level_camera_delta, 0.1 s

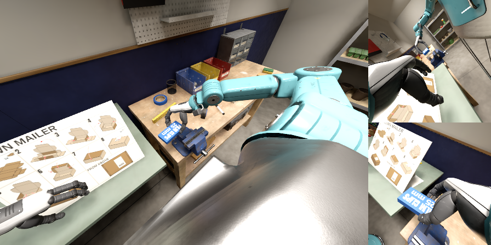R -43 422 341, -23 93 -30, -82 -2 57, 50, tips 15 13 124, 21 79 126, 4 78 125. L -337 437 59, 25 94 23, -67 34 -66, 72, tips 15 -3 124, 21 -90 125, 4 -91 125. Base. Head -43 49. Camera 576, 0 75 66, 100 0 0

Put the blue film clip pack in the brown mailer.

R499499497500500500485t501519497i500486498m500493499 L499500497500500500501t500500500i500500500m500500500 B500522499
